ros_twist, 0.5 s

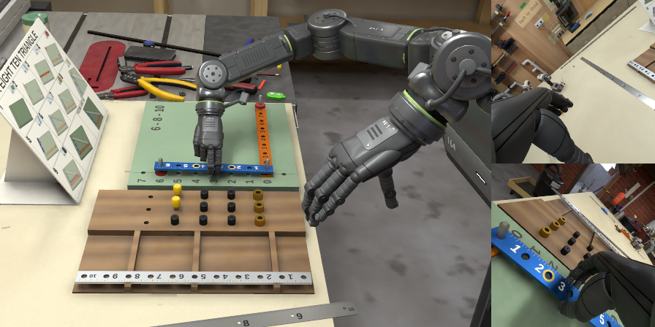R 544 -312 43, 2 3 -100, 15 99 3, 23, tips 13 21 105, 20 56 105, 5 57 105, -8 35 47, -18 35 43. L 471 319 393, 0 0 -100, -100 0 0, 81, tips 13 10 103, 18 -89 104, 3 -90 105, -11 -90 102, -24 -88 86. Base. Camera 710 879 829, -16 -82 -54, -98 17 3

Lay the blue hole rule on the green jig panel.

right_twist: {linear: {x: 0.000, y: -0.001, z: -0.007}, angular: {x: 0.00, y: 0.04, z: 0.00}}
right_gripper: {position: 0.008}
right_thumb: {thumb_x: 0.000, thumb_y: 0.000, thumb_z: 0.000}
right_index: {index_x: 0.000, index_y: 0.000, index_z: 0.000}
right_middle: {middle_x: 0.000, middle_y: 0.000, middle_z: 0.000}
right_ring: {ring_x: 0.000, ring_y: 0.000, ring_z: 0.000}
right_little: {little_x: 0.000, little_y: 0.000, little_z: 0.000}
left_twist: {linear: {x: 0.000, y: 0.000, z: 0.000}, angular: {x: 0.00, y: 0.00, z: 0.00}}
left_gripper: {position: 0.081}
left_thumb: {thumb_x: 0.000, thumb_y: 0.000, thumb_z: 0.000}
left_index: {index_x: 0.000, index_y: 0.000, index_z: 0.000}
left_middle: {middle_x: 0.000, middle_y: 0.000, middle_z: 0.000}
left_ring: {ring_x: 0.000, ring_y: 0.000, ring_z: 0.000}
left_little: {little_x: 0.000, little_y: 0.000, little_z: 0.000}
cmd_vel: {linear: {x: 0.000, y: 0.000}, angular: {z: 0.000}}
